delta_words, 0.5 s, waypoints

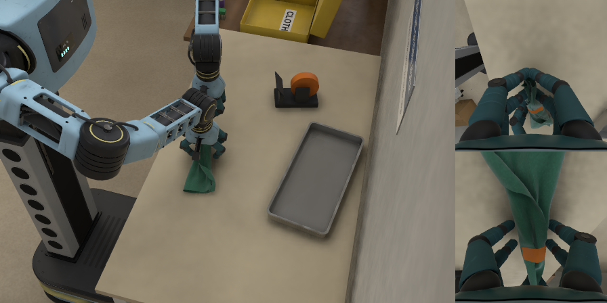R -64 1117 933, 3 97 24, -99 0 14, 48, tips 18 -33 131, 19 32 131, -19 32 131, -19 -32 131. L -52 1075 1030, 0 100 0, 96 0 -29, 0, tips 19 2 131, 19 -7 132, -19 -8 129, -19 8 129. Base. Camera 1145, 0 77 64, 100 0 0

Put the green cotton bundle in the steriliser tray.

R down 4 away 1 tipaway 0 close 9t500505500i500495500m500495500r500505500 L right 0t500470478i500543462m500536472r500464473 B500500500
